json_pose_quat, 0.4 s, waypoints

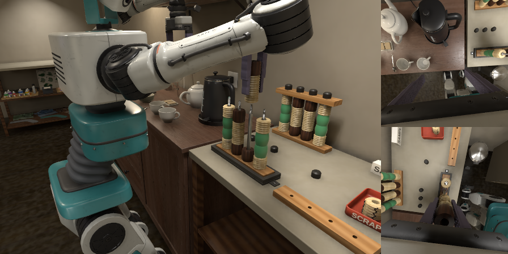R 411 -254 265, 0 0 -100, -100 8 0, 41. L 400 140 314, 0 0 -100, 0 -100 0, 128. Base. Camera -153 -771 443, 51 78 -37, 83 -56 -2
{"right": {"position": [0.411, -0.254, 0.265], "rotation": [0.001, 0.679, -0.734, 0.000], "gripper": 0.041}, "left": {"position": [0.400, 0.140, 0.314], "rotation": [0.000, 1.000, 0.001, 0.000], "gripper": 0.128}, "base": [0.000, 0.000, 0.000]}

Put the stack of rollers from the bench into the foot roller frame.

{"right": {"position": [0.411, -0.256, 0.154], "rotation": [0.001, 0.678, -0.735, 0.001], "gripper": 0.031}, "left": {"position": [0.400, 0.141, 0.314]}}
